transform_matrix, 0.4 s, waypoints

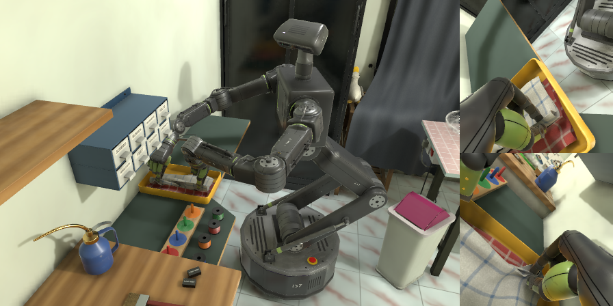R 596 187 761, 23 29 -93, 29 89 35, 0, tips 14 39 124, 16 54 125, 7 45 63, -10 43 56, -22 42 51. L 432 238 761, 18 12 -98, 30 94 17, 0, tips 14 -38 124, 17 -52 125, 6 -44 65, -10 -42 58, -22 -41 53. Base. Camera 352 1298 1574, -3 -85 -53, -100 3 0
right matrix: -0.929 0.289 0.230 0.596 0.349 0.891 0.289 0.187 -0.121 0.349 -0.929 0.761; gripper: 0.000; thumb: 0.014 0.039 0.124; index: 0.016 0.054 0.125; middle: 0.007 0.045 0.063; ring: -0.010 0.043 0.056; little: -0.022 0.042 0.051
left matrix: -0.935 0.303 0.184 0.432 0.327 0.937 0.120 0.238 -0.136 0.172 -0.976 0.761; gripper: 0.000; thumb: 0.014 -0.038 0.124; index: 0.017 -0.052 0.125; middle: 0.006 -0.044 0.065; ring: -0.010 -0.042 0.058; little: -0.022 -0.041 0.053
base: 0.000 0.000 0.000

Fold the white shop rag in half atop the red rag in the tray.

right matrix: -0.929 0.289 0.230 0.596 0.349 0.891 0.289 0.185 -0.121 0.349 -0.929 0.762; thumb: 0.016 0.045 0.122; index: 0.017 0.048 0.123; middle: 0.007 0.044 0.064; ring: -0.010 0.042 0.058; little: -0.021 0.042 0.052
left matrix: -0.935 0.303 0.184 0.433 0.327 0.937 0.120 0.235 -0.136 0.172 -0.976 0.762; thumb: 0.015 -0.043 0.122; index: 0.017 -0.048 0.123; ring: -0.011 -0.042 0.058
